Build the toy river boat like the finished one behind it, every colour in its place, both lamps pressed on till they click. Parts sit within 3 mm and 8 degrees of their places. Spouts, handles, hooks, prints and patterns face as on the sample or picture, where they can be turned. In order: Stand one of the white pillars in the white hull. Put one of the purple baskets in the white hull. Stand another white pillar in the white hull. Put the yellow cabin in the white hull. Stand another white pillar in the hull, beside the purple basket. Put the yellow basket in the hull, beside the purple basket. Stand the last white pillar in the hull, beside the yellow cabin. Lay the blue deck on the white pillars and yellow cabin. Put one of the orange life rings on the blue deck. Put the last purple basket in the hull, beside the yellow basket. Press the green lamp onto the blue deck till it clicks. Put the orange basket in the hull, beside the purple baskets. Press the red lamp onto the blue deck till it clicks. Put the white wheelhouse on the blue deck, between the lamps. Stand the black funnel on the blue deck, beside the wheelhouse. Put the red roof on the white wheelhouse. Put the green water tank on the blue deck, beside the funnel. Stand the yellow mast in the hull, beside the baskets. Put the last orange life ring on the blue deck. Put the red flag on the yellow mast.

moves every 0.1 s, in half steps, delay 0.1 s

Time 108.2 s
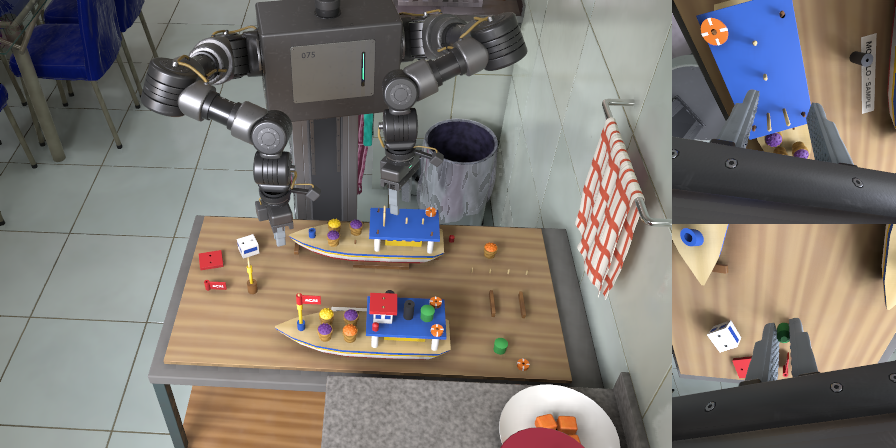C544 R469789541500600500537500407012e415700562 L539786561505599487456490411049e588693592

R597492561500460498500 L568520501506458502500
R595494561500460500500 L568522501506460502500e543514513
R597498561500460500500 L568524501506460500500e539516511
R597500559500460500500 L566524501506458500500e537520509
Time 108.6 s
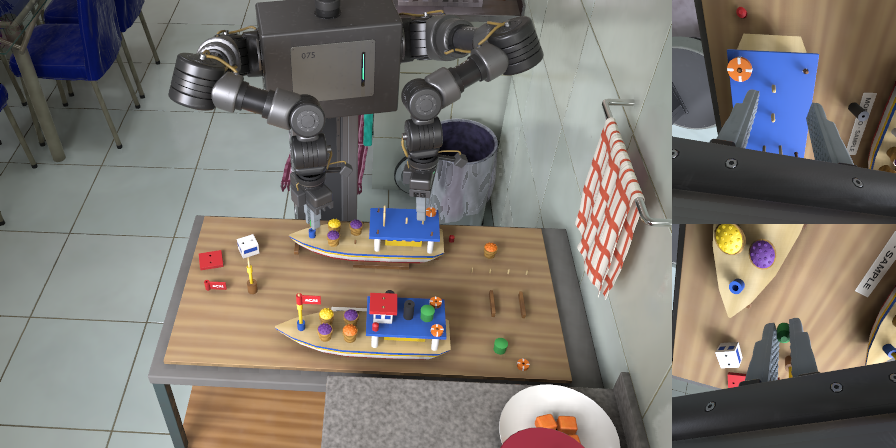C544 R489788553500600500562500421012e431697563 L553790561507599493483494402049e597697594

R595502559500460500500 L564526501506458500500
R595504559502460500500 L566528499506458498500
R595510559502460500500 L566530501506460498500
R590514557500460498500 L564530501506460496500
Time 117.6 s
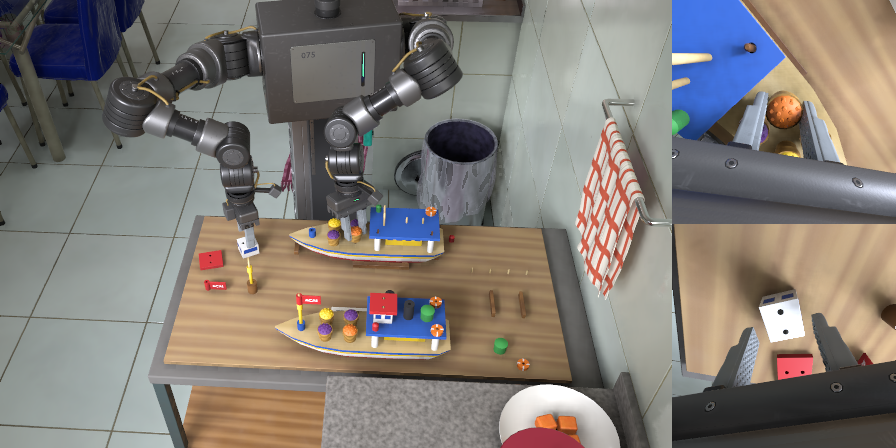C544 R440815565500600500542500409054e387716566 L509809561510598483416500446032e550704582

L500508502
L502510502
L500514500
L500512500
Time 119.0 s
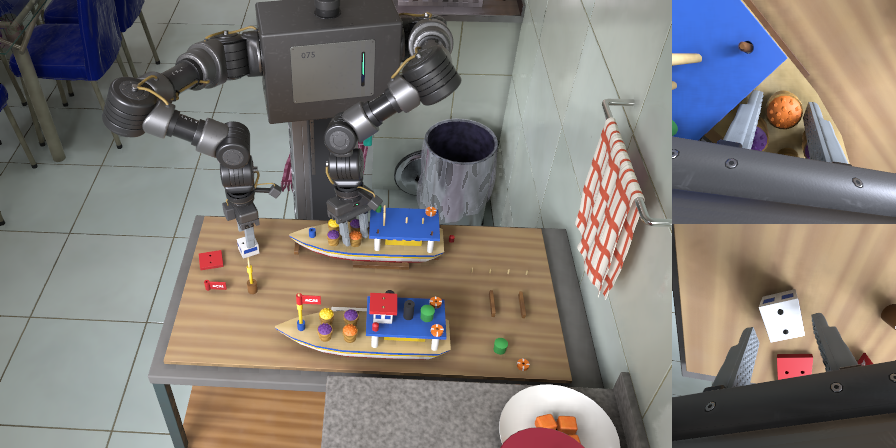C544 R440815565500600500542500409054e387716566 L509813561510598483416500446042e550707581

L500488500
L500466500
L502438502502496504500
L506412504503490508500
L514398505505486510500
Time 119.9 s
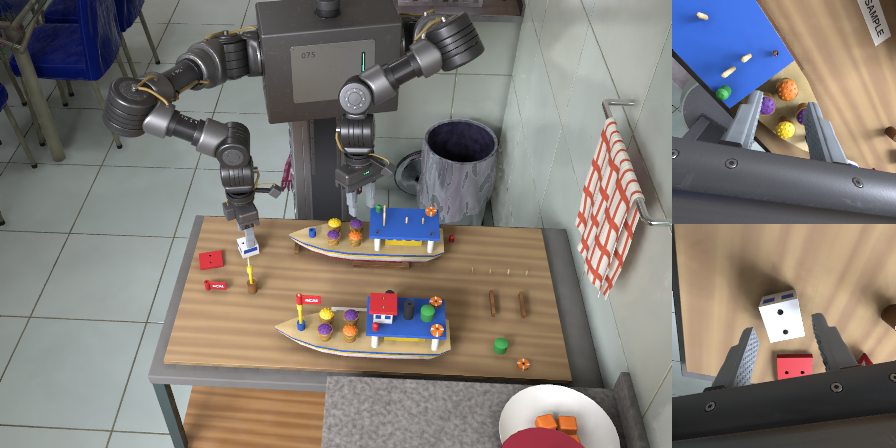C544 R440815565500600500542500409054e387716567 L515783562504599488423495436042e567686591

L592436517507482510500
L602462521507482510500
L608484522509482509500
L608508522509482509500
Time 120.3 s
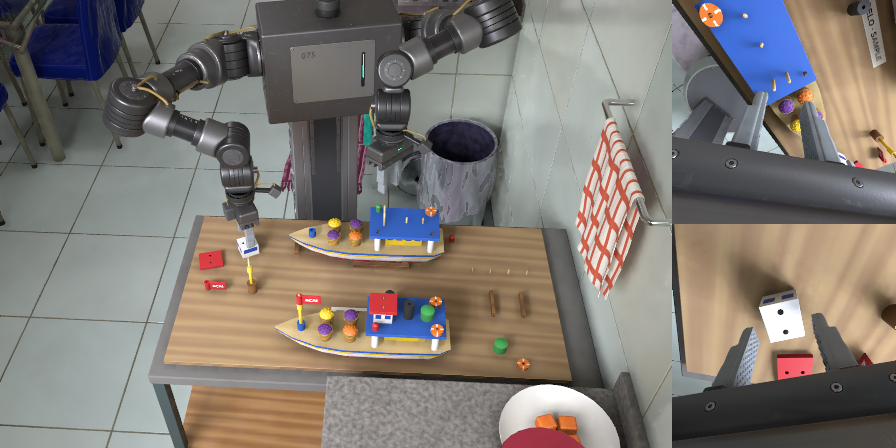C544 R440815565500600500542500409054e387716567 L533772566497600493433493426029e590683600

L606530522509484507500e603530536
L600550521509484507500e593540533
L592564519509482507500e584552528
L579578516509482507500e576564518
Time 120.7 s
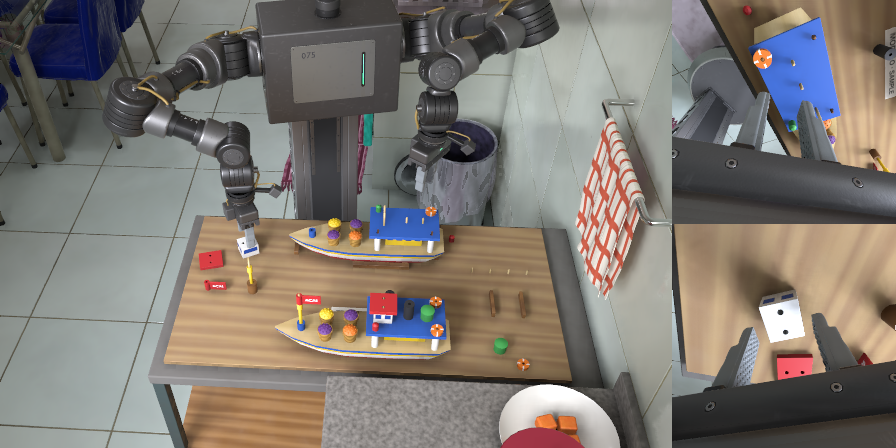C544 R440815565500600500542500409054e387716567 L554778570492600498442494419029e610691606

L567590513509482507500e563570511
L555598512509482507500e550572504
L543604511511482507500e540576499
L531602508509484507500e528572494
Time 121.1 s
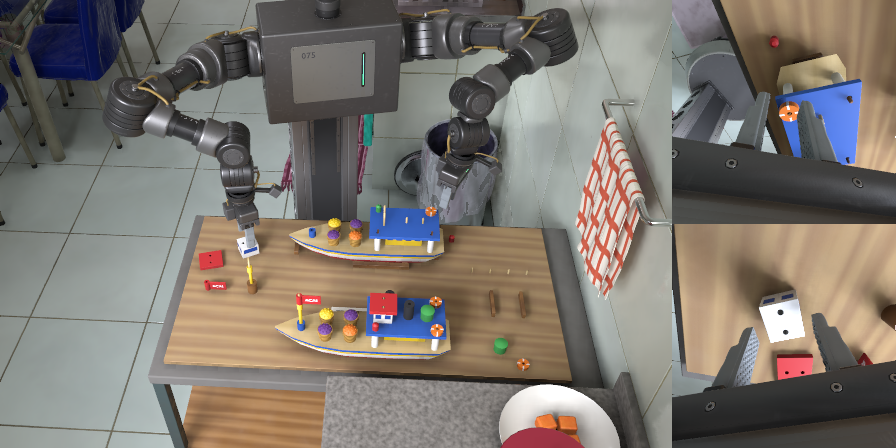C544 R441815565500600500542500409054e387716567 L566794573487599502452496412029e619702608

L519594507509486507500
L510576503506488506500
L504558502504490504500
L502538500
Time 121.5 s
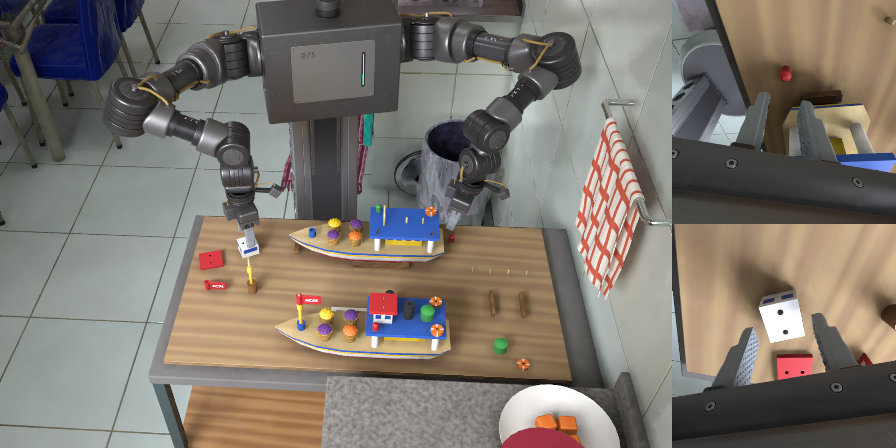C544 R441815565500600500542500409054e387716567 L571814574481598507462500408029e623717606

L500518500
hold
hold
hold
hold
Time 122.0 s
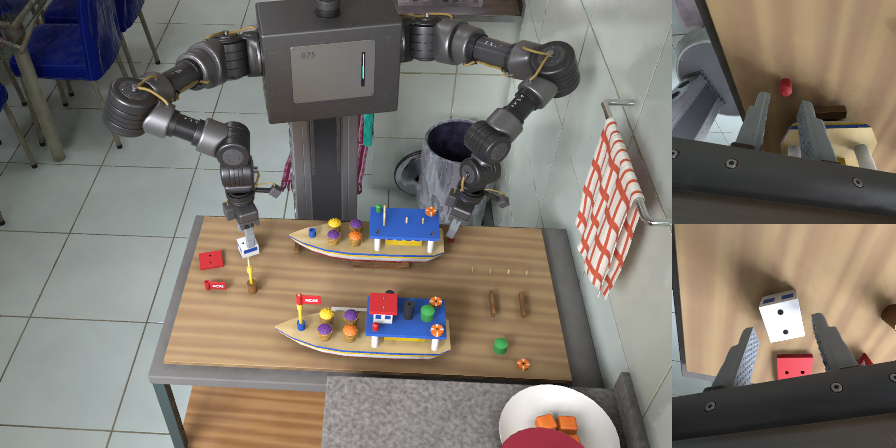C544 R440815565500600500542500409054e387716567 L571818574481598507463500407029e623719605

L498518500
L498536500
L500542502
L502530500
L500516502
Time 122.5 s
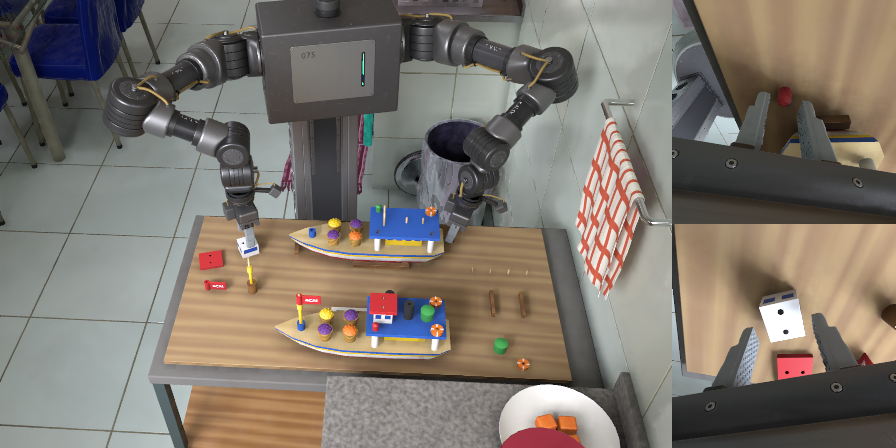C544 R440815565500600500542500409054e387716567 L571824574481598508463500407029e623724604

hold
L498500500
L500500500500500500471
L500500500
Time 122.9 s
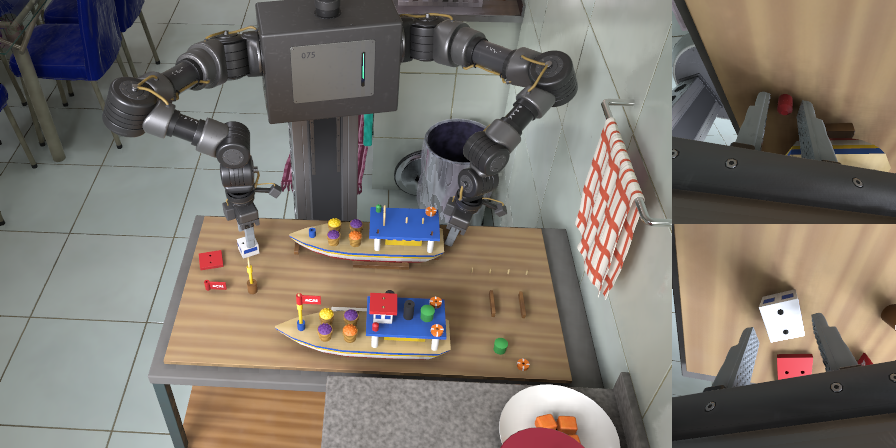C544 R440815565500600500542500409054e387716567 L571826574481598507463500407029e623724604

hold
hold
hold
hold
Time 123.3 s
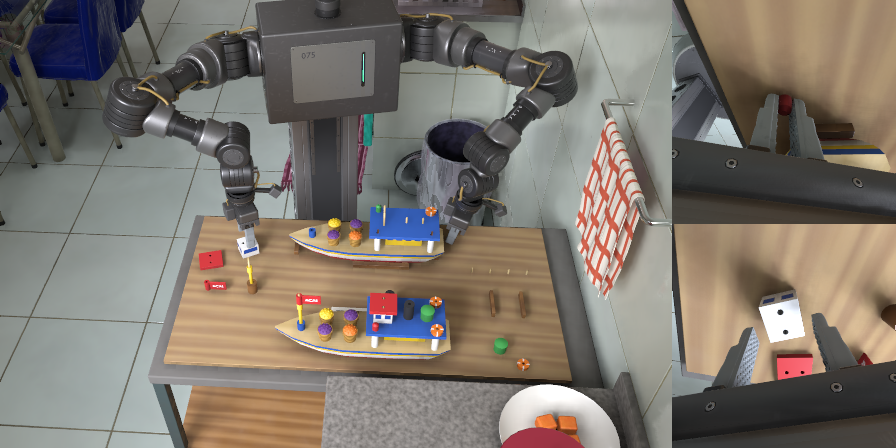C544 R440815565500600500542500409054e387716567 L571826574481598507463500407013e623724604

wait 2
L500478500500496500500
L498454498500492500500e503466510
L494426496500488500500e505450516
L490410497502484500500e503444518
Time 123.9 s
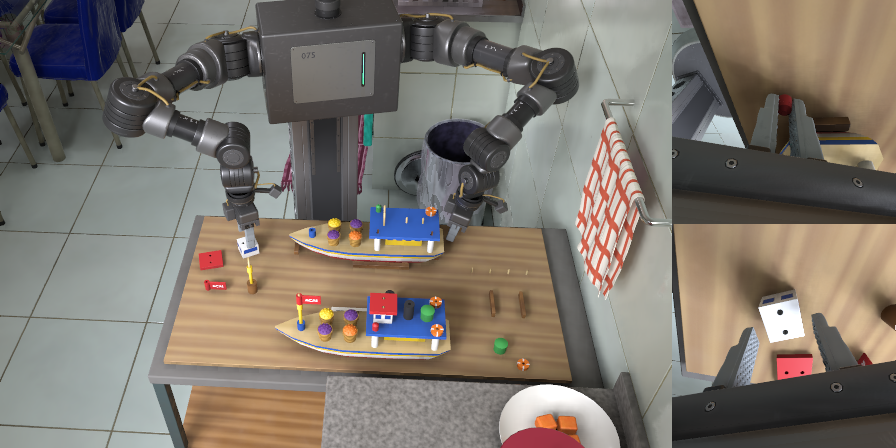C544 R441815565500600500542500409054e387716567 L570821574480598507466500406013e623721605

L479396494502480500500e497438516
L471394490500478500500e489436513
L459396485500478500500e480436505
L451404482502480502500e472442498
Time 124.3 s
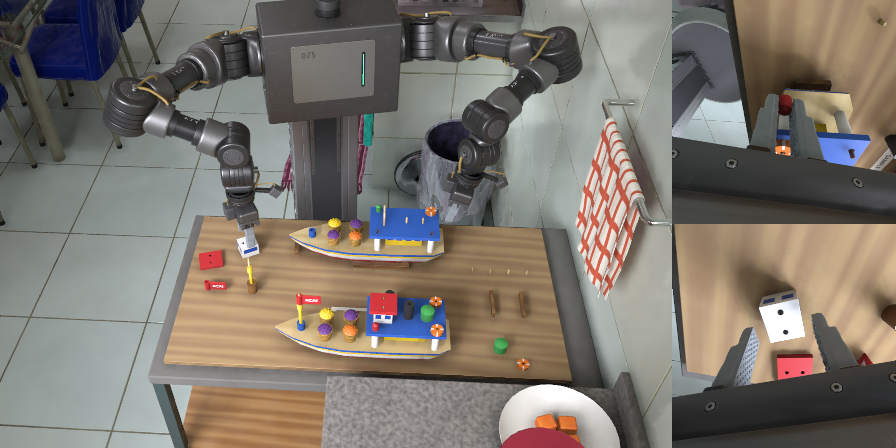C544 R441815565500600500542500409054e387716567 L566799572480598504480499402013e622706608

L436410477502480502500
L426420473500478500500
R500500500 L416436470500478500500
L407452467500478500500
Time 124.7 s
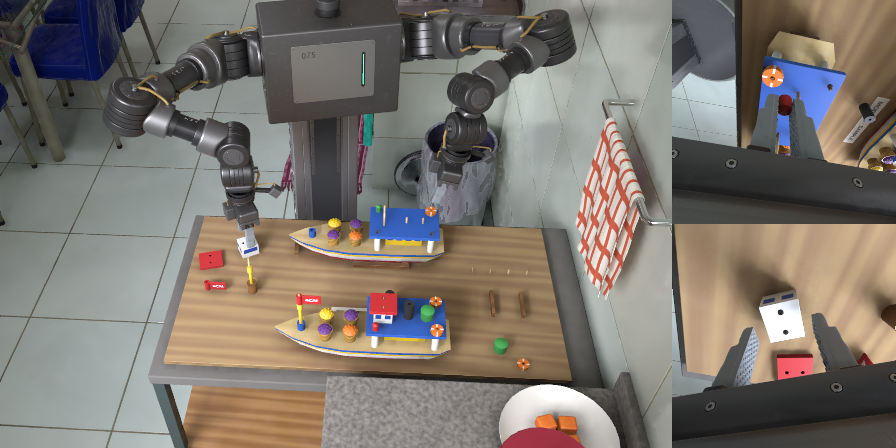C544 R441815565500600500542500409054e387716566 L553782567479598501495500400013e612697604

L401476463500478502500e422482454
L399498463500478502500
L403528465500478502500
L415552468498480500500
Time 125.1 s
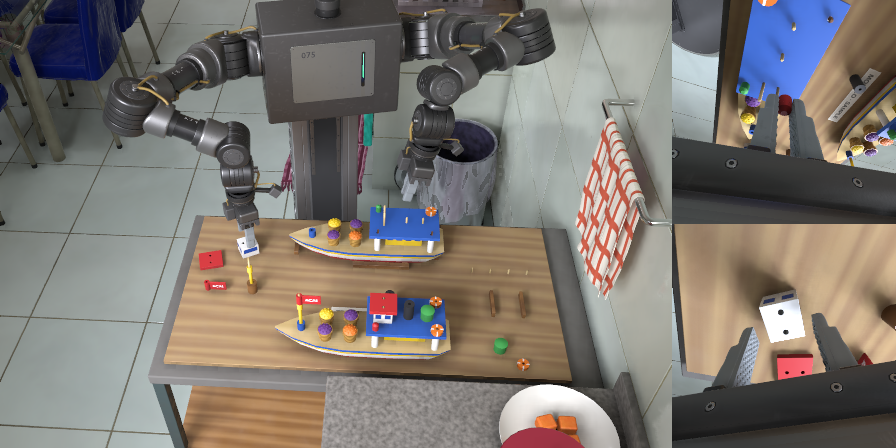C544 R441815565500600500542500409054e387716566 L536778561479598499508501400013e600694597

L440566476498482500500
L463568487498484500500
L484558495498488502500
L494544498500492502500
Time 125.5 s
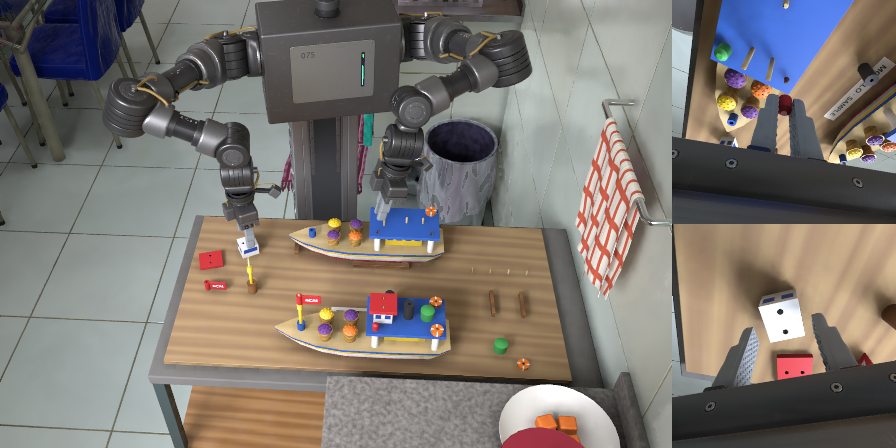C544 R440815565500600500542500409054e387716566 L522791556479598495523500403013e588705587

L500522498500496500500
hold
L500500500
hold
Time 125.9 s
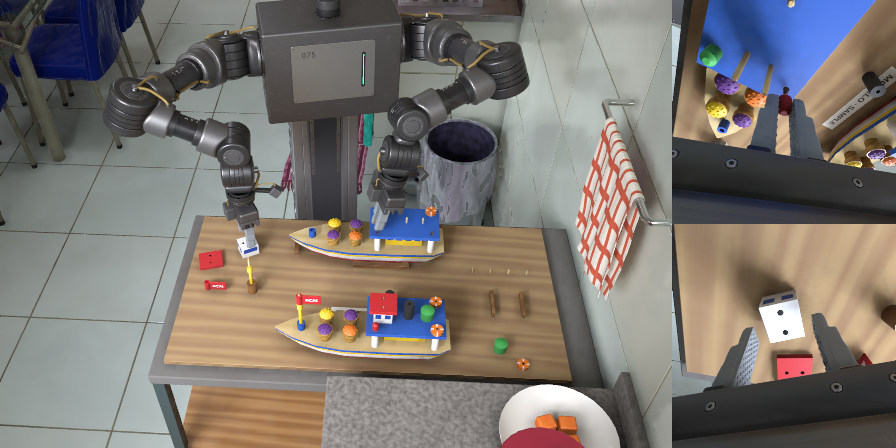C544 R441815565500600500542500409054e387716566 L522795556479598495525500403013e588707586

hold
hold
R500520502 L502504500
R500538502 L500508500e500500500
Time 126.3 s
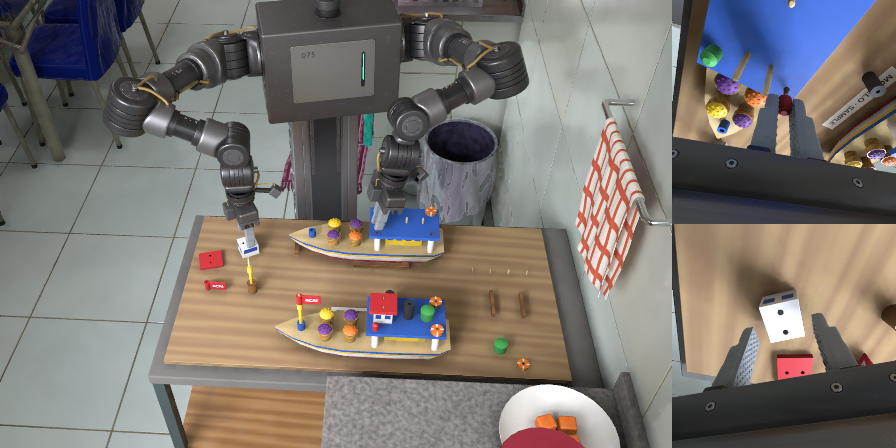C544 R441815565500600500542500409054e388717566 L522795556479598495525500403013e588707586

R500544502 L500512500e500500500
R500534500500500500460 L500510500
R500520500500500500460 L500508500
R500508500500500500460 L500508500
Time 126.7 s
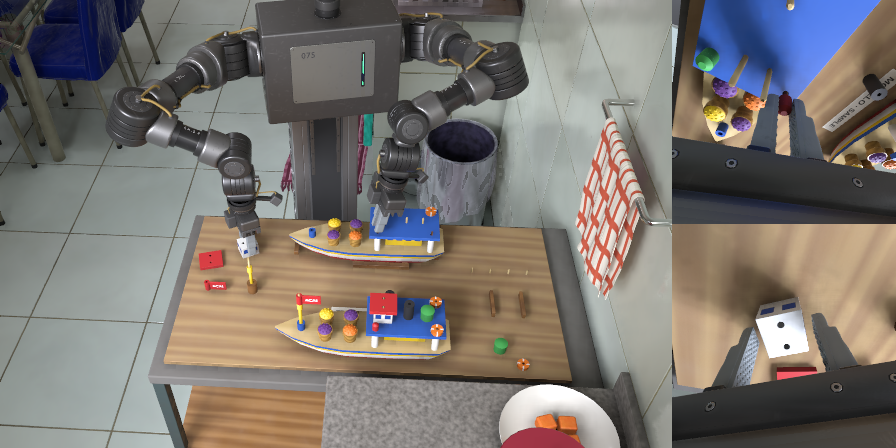C544 R441823565500600500542500409046e389722565 L522797556479598495525500403013e588708586

R500502502500500500460 L500510502
L500512500
L500514500
L500514500
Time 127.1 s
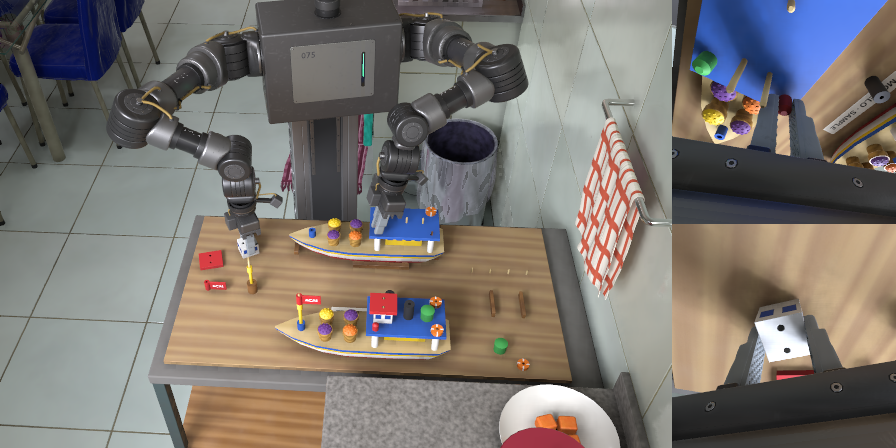C544 R441823565500600500541500409039e388722565 L522799556479598495525500403013e588709585

L500512500
L500514500
hold
hold
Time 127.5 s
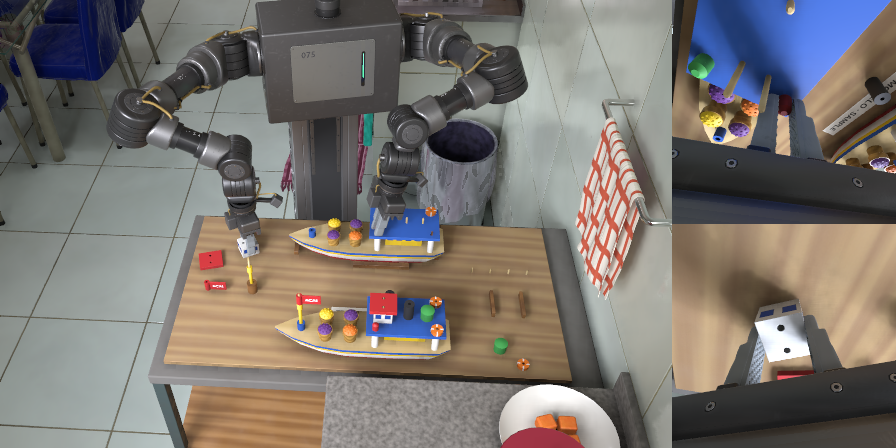C544 R441823566500600500542500409039e389723565 L522800556479598494525500403013e588710585

L500510502
L500506502
L500504502
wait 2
L500500500
L500496500
hold
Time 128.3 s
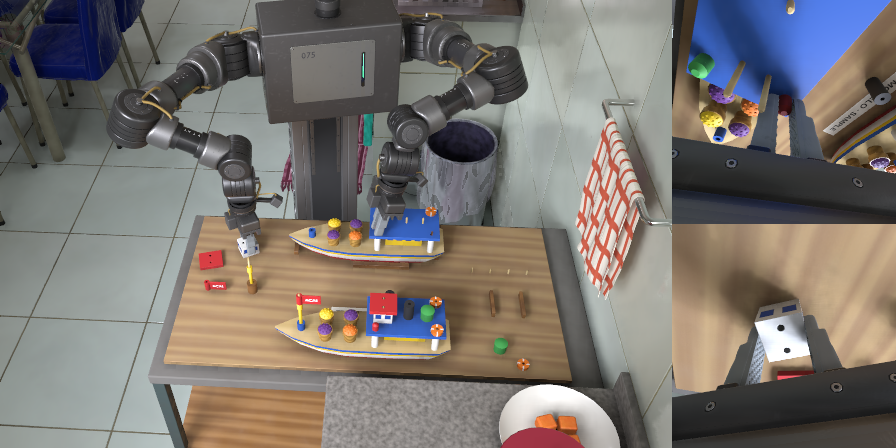C544 R441823566500600500542500409039e388722565 L522800556479598495525500403013e588710585

L500496500
hold
hold
hold
L500502500
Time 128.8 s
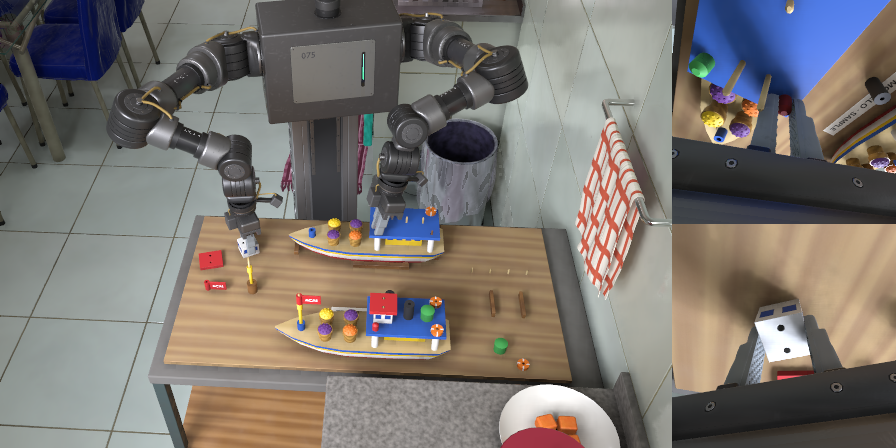C544 R441823566500600500542500409039e388722565 L522799556479598495525500403013e588709585

L500504500500500500510
L500504500500500500509
hold
hold
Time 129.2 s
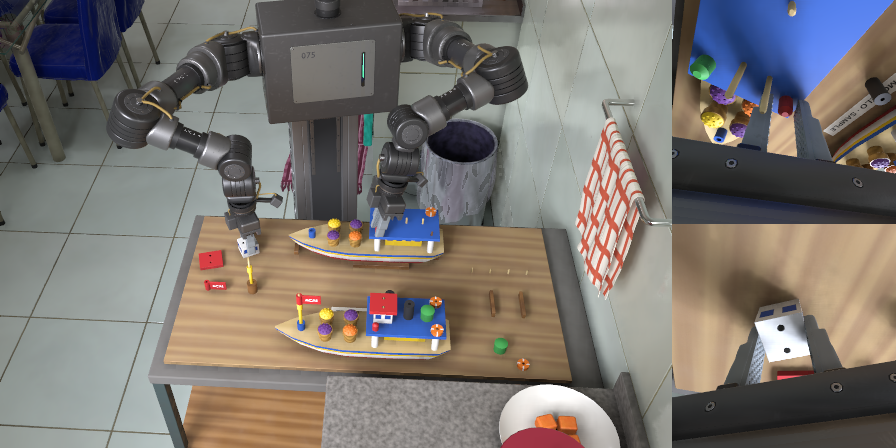C544 R441823566500600500542500409039e388722565 L522800556479598494525500403022e588710585

R500498498 L500496500
R504480500500494500500 L502478500
R514456499500488500500 L506454500
R536434501500478500500 L520428499
R562424501500470500500 L540414497e531444534
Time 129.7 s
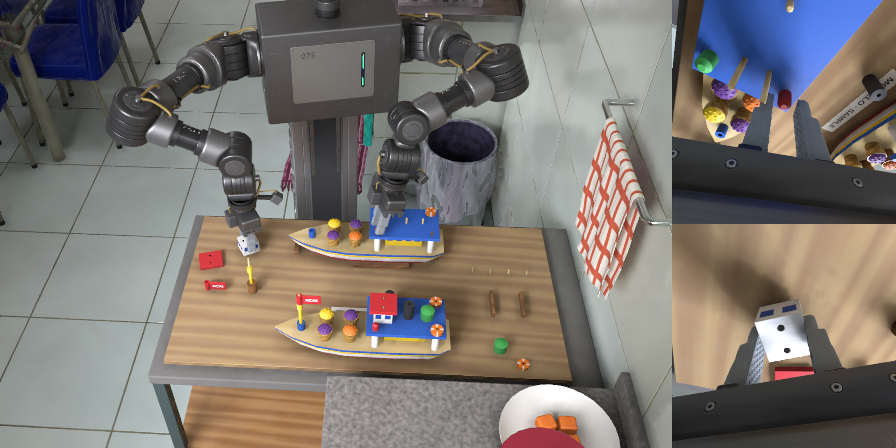C544 R441819565500600500545500411039e389720565 L522796555479598495525500403022e589707586

R582424500500464500500 L566414491e545442545
R596432499500464500500e589438487 L583422488500500500540e554452548
R604440500500464500500 L597434485500500500540e558464550
R606446500500462500500 L601442484500500500540e556470550
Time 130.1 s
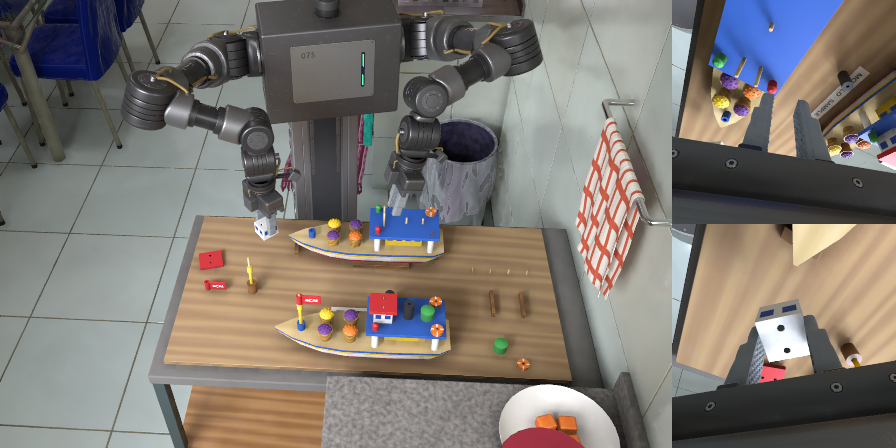C544 R459803565500600500566500425039e407705562 L536777554479598494525500403022e600695597

R608450500500462500500 L605452486502500500540e550476546
R608454500500464500500 L601456486500500500531e543480543
R610458500500464500500 L595464485e537484537
R610462500500464498500 L581472488
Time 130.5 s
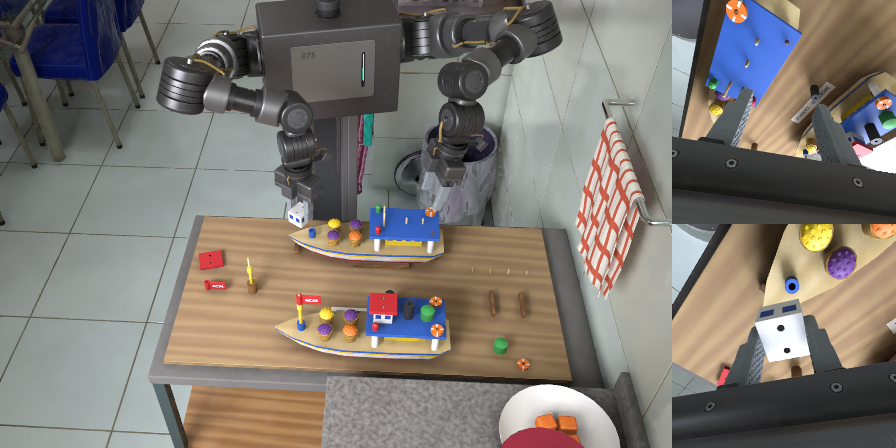C544 R481793565499600500583501445039e428698563 L556768551479598494525500403070e609691606

R614464500500462498500 L561482489
R614466500500462500500 L542488493
R612470500500464500500 L522494496
R610476500500466498500
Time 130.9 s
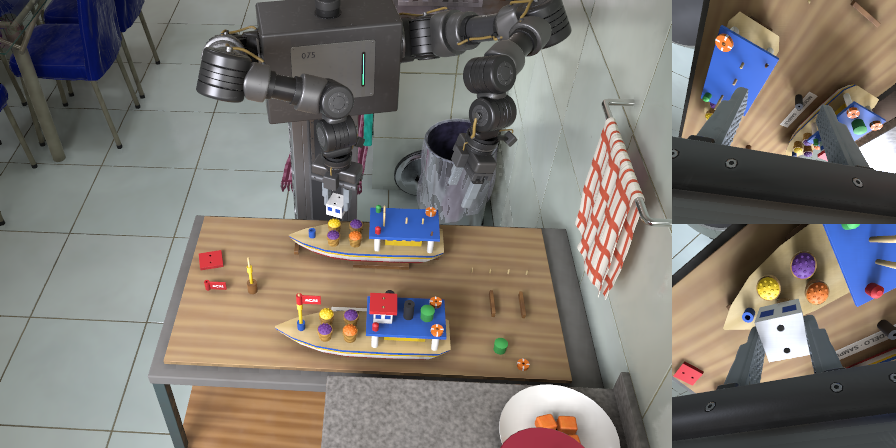C544 R503786565499600500595501468039e449694567 L568764549479598494525500403070e612690609

R600482501500468498500e593490535
R586490500498472498500
R562500499498478498500
R542508501500486500500
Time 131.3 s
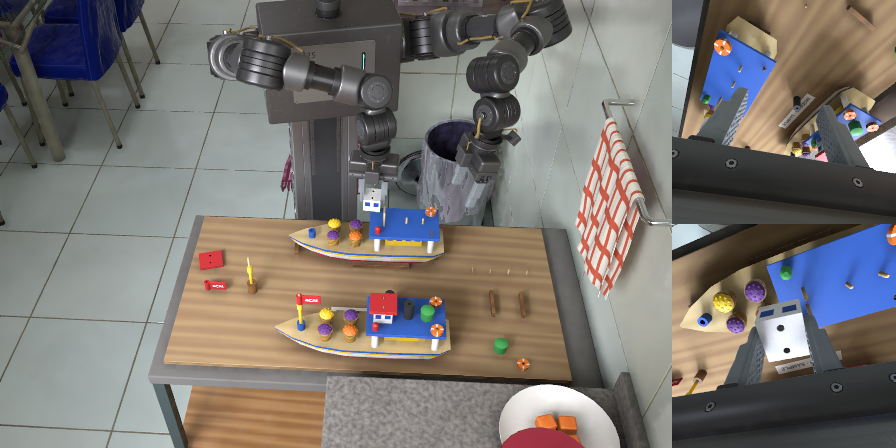C544 R523783565500600500599500489039e465693573 L569764549479598494525500403070e612690609

R520508501500492500500
hold
hold
hold
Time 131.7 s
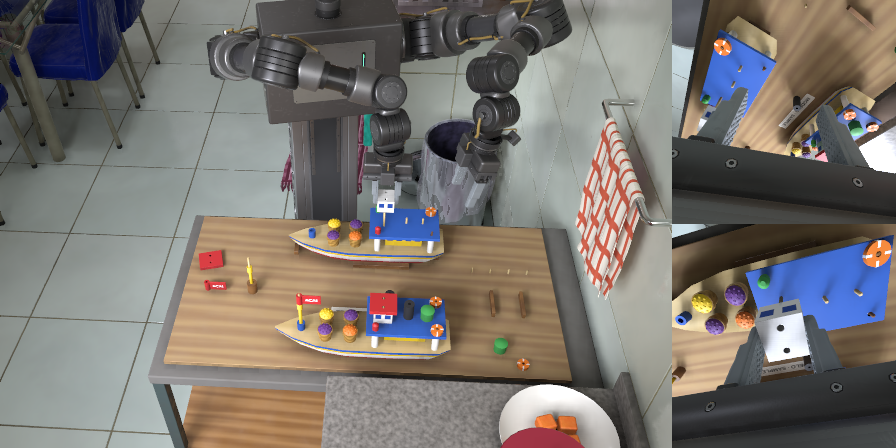C544 R527784565500600500600500494039e468694574 L568764549479598494525500403070e612690609

hold
R498504498
R498510496
R498512498
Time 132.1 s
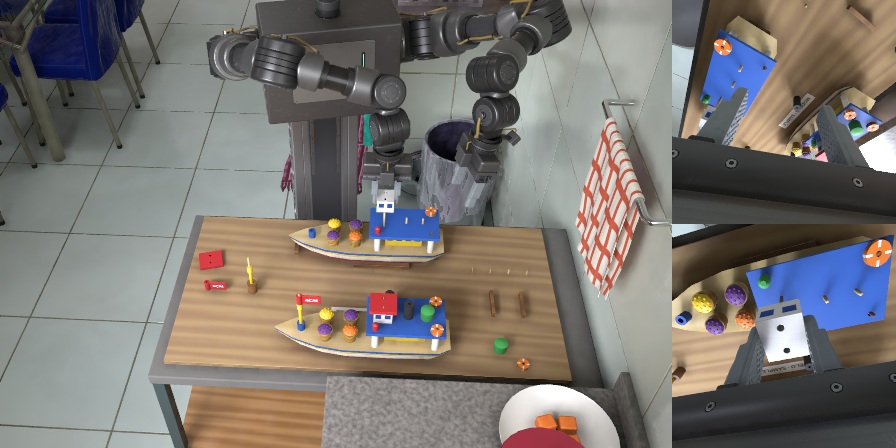C544 R527784565500600500600500494039e468694574 L568764549479598494525500403070e612690609

R498508500
R500506500
R500508500
R500514500
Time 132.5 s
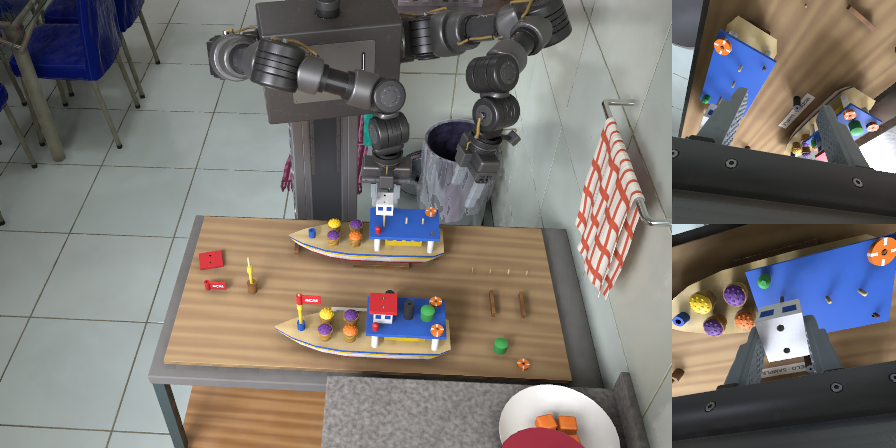C544 R526786565500600500600500494039e468695573 L568764549479598494525500403070e612690609

R500520500
R500526500
R498532500
R498534500
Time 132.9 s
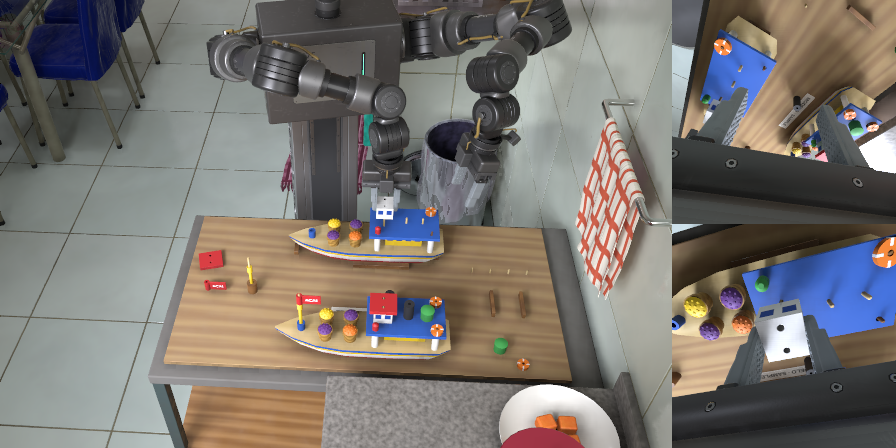C544 R527790565500600500600500494039e469698572 L568764549479598494525500403070e612690609

R500534500
R500524502
R500514502
hold
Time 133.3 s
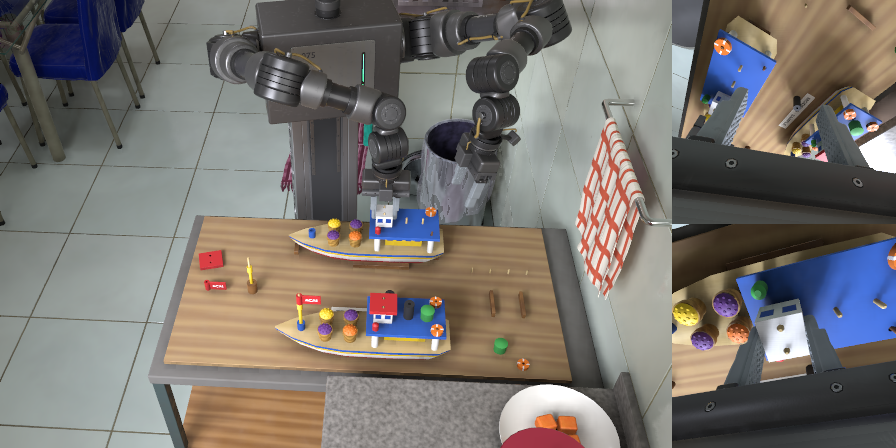C544 R526797565500600500600500494039e469703570 L568764549479598494525500403070e612690609

R500502500
hold
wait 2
R500500500500500500510
R500500500500500500509
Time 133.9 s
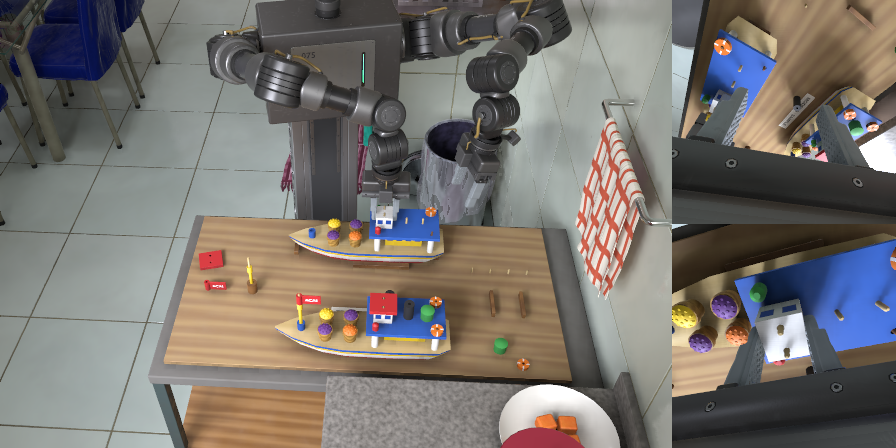C544 R526797565500600500600500494039e470703570 L568764549479598494525500403070e612690609

hold
hold
R498488500
R498472500
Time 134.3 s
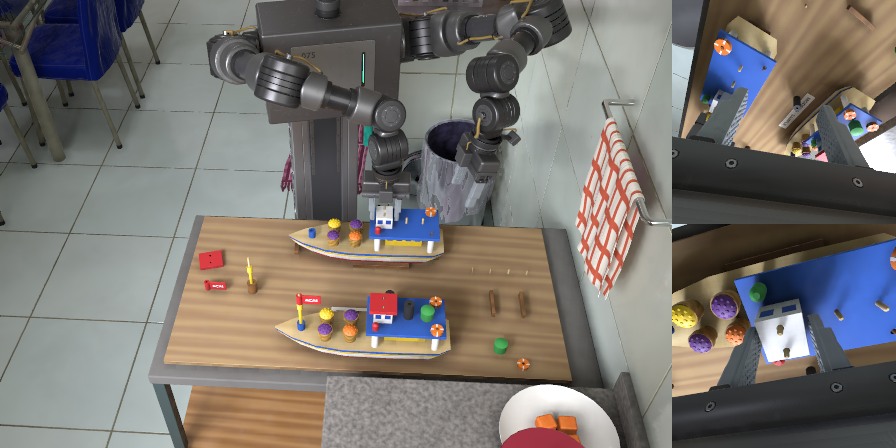C544 R526797565500600500600500494048e470703570 L568764549479598494525500403070e612690609

R492452499
R478438498
R453438493
R431452487e429456493
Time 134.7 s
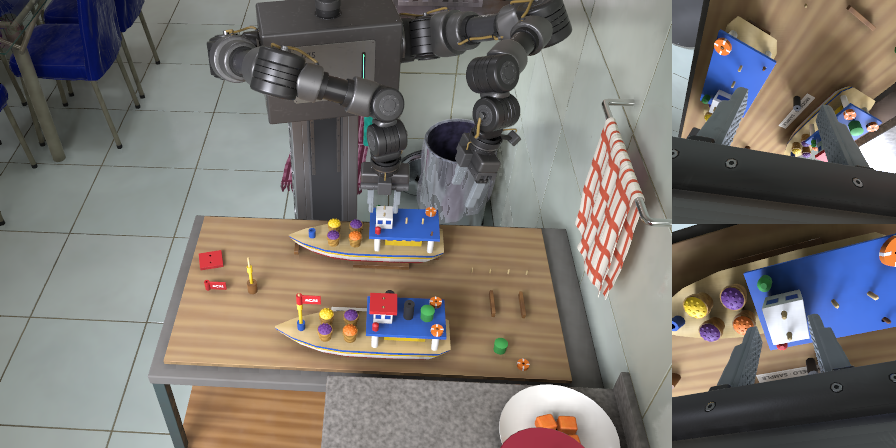C544 R524787564500600500600500494048e464695571 L569764549479598494525500403070e612690609

R421470486e425466490
R427480487
R441486490500500500507
R457492493
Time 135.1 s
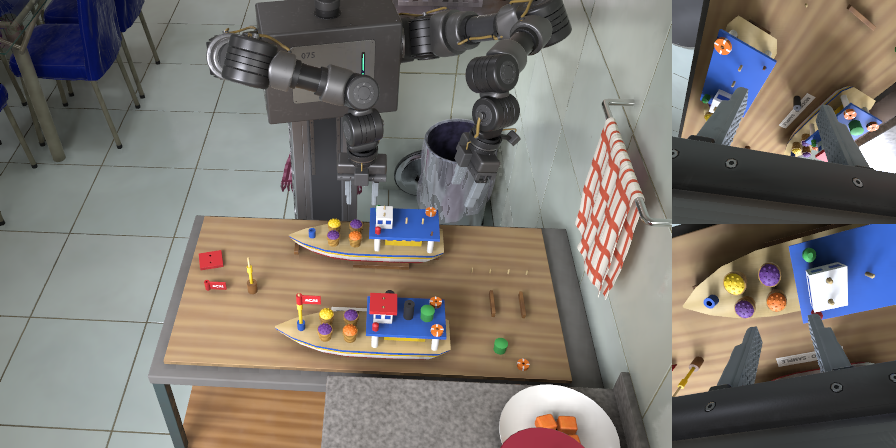C544 R511782562500600500600500494048e452690570 L568764549479598494525500403070e612690609

R476496496
R490500499
R498500500
R500500500
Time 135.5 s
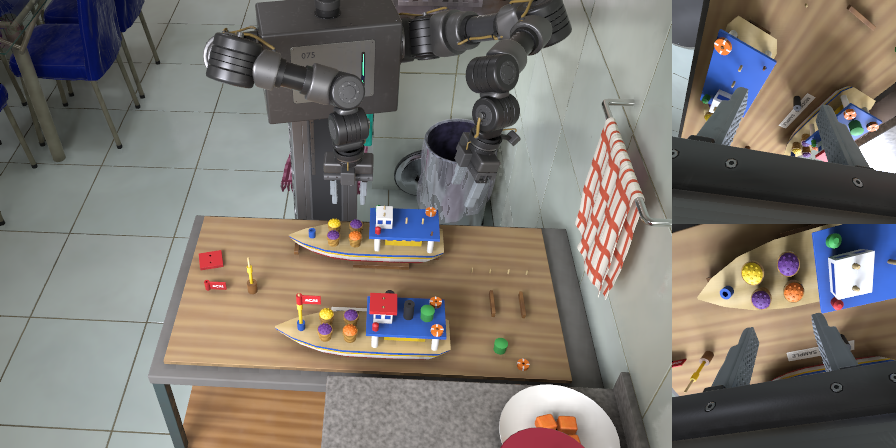C544 R505781561500600500600500494055e446689569 L568764549479598494525500403070e612690609

hold
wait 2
B500500496
B500500484
B500500466
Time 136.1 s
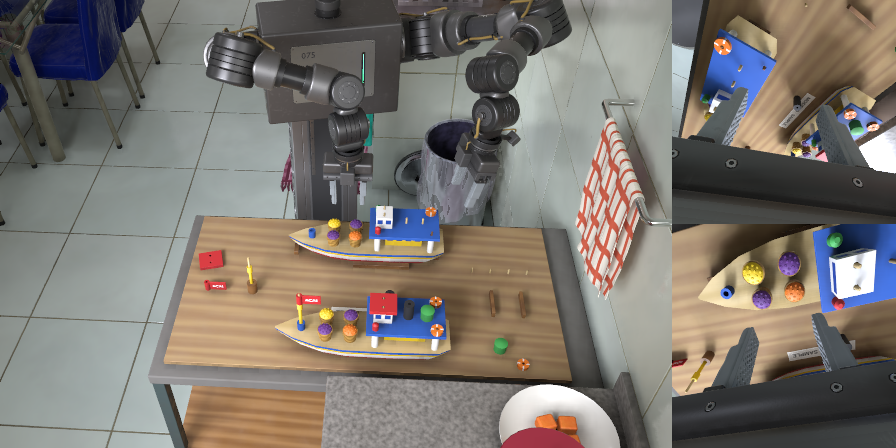C544 R504781561500600500600500494055e446689569 L568764548479598494524500403070e612690609

R496500498 L494500498 B500500448
R492500499502502500500 B500500436
L492498497 B500500430
B500500431
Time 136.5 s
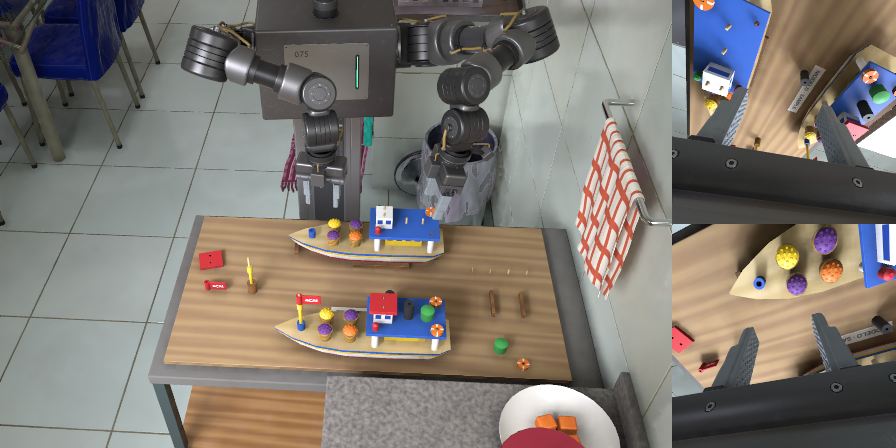C544 R483781560500600500597500475055e427689578 L543764536478598498507500400070e597690588

B500500436
B500500447
L502500502 B500500462
L504500502 B500500480
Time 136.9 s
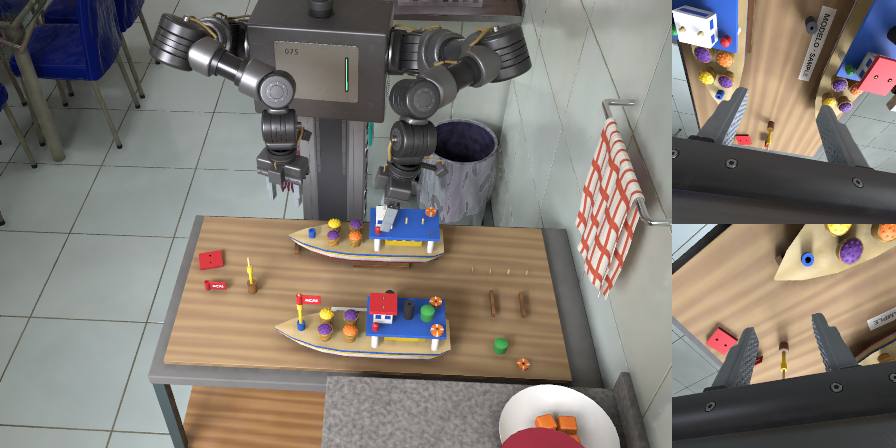C544 R466781563500600500592500462055e415689587 L522764530478598501493500400070e584690574

R504500500
L508500501
hold
L500500500
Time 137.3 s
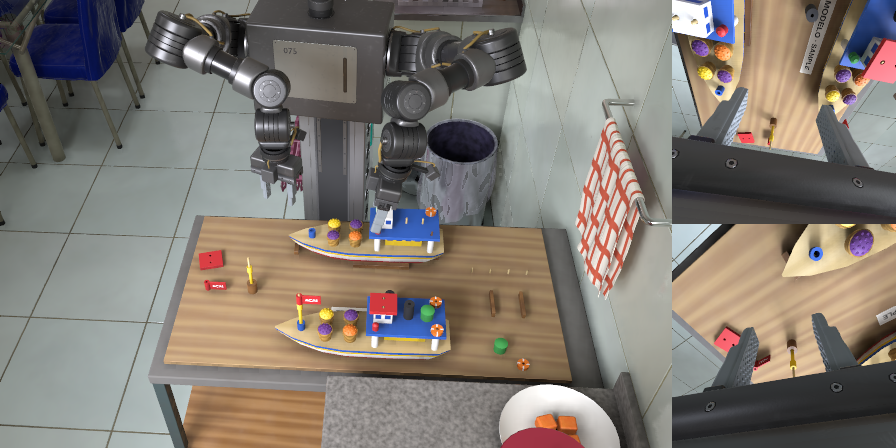C544 R464781563500600500592500460055e412689590 L520764530478598502491500400070e581690571

hold
hold
hold
hold
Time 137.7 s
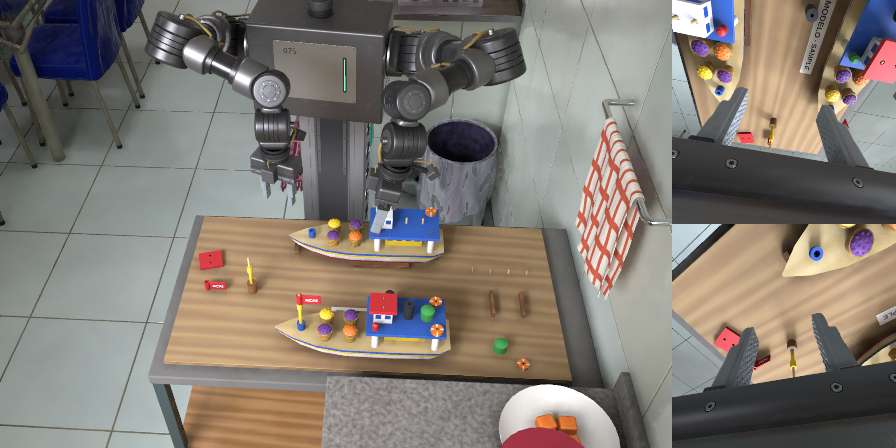C544 R464781563500600500592500460055e412689590 L519764530478598502490500400070e581690571

L506520496500500498467
L509544491500500494500
L513574485499498490500
L517590481499498488500
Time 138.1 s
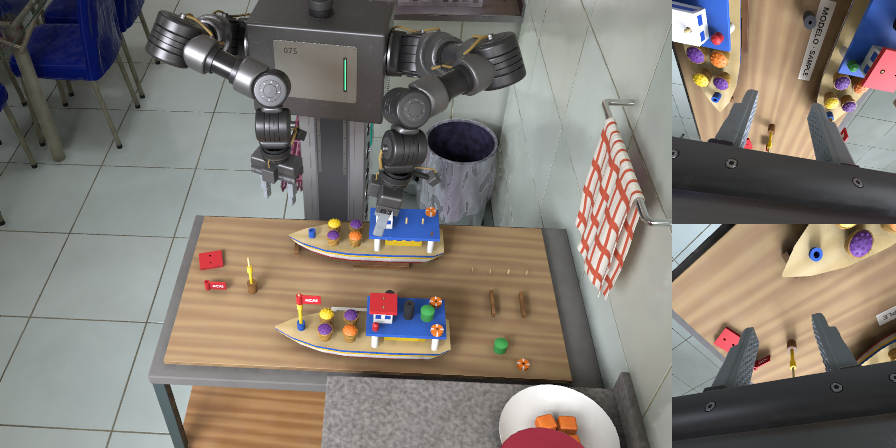C544 R464780563500600500592500460055e412689590 L521770529481598502491500400044e581692570

L522604478499498486500
L522608478499498486500e478550472
L521608480499498486500e474550472
L521606482499496486500e472554472
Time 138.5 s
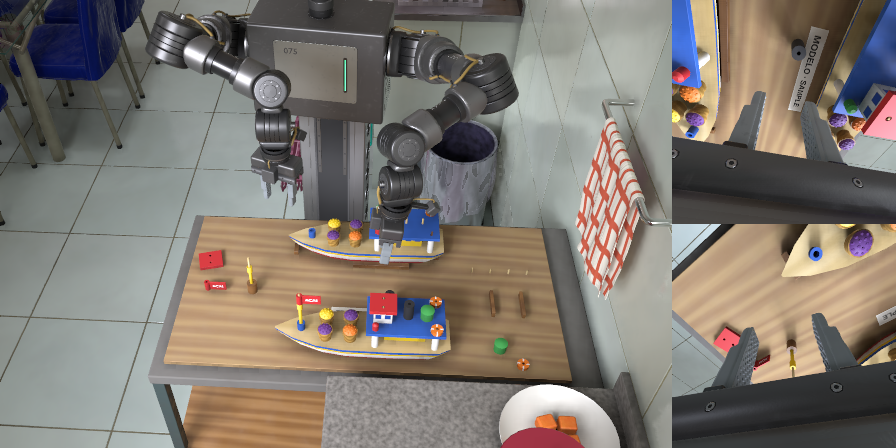C544 R464781563500600500592500460055e412689590 L525790524490599501492500400037e577701564

L519596483499498488500e474552476
L515580485497498490500
L509560491497500492500
L506542498498498494500
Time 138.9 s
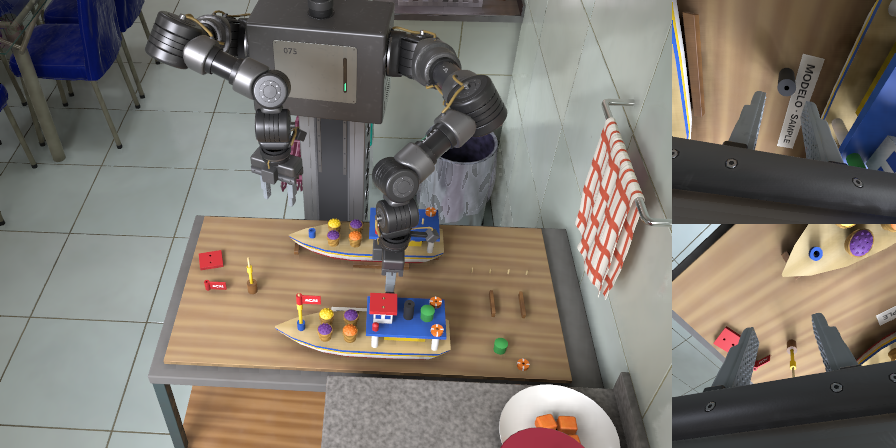C544 R464781563500600501592500460055e412689590 L528810521498600500494500400037e571713559

L502520500e498522494
hold
hold
L500498500500500500500
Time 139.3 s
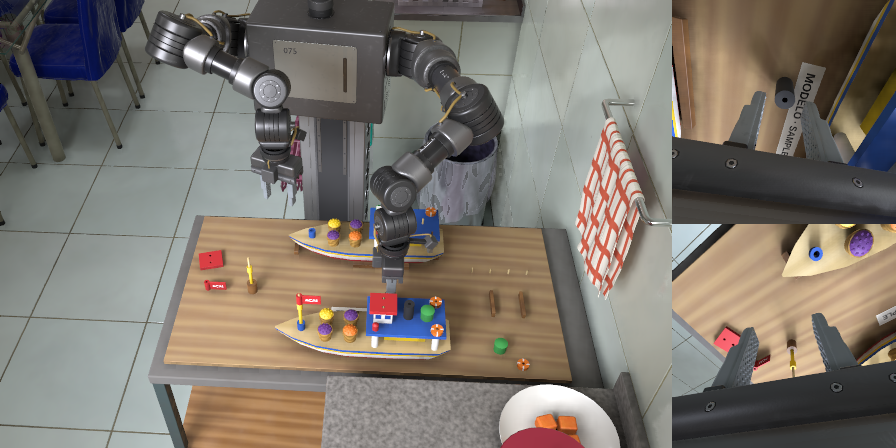C544 R464781563500600500592500460055e412689590 L529813521500600500494500400037e570716558

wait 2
L498512498
L498526498
L500536500
L500534500
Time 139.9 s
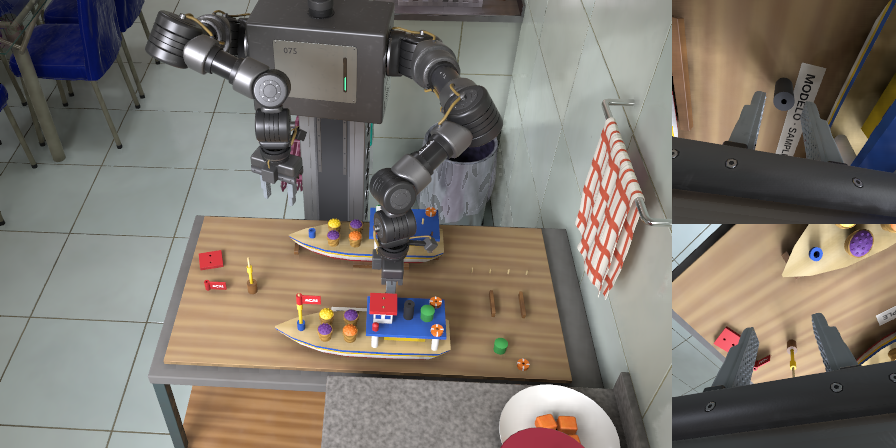C544 R464781563500600500592500460055e412689590 L529816521500600500494500400037e570719557

L500528500
L500520500
L500510500
hold
